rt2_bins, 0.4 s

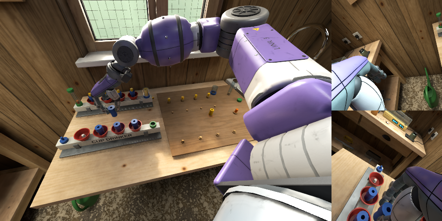R 523 -133 169, -1 -1 -100, 60 80 -1, 17, tips 15 29 124, 24 60 126, 7 63 126, -10 43 56. L 400 361 341, 0 0 -100, -100 0 0, 96, tips 15 12 123, 21 -106 124, 4 -106 125, -13 -107 122. Base. Head -44 44. Camera 146 -57 475, 52 -50 -70, -69 -72 0

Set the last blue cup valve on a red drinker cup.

0 157 198 118 129 127 162 248 128 128 128 128 128 128 128 128 128 128 128 128 128 128 128 128 128 128 0 128 128 128 128 128 128 128 128 128 128 128 128 128 128 128 128 128
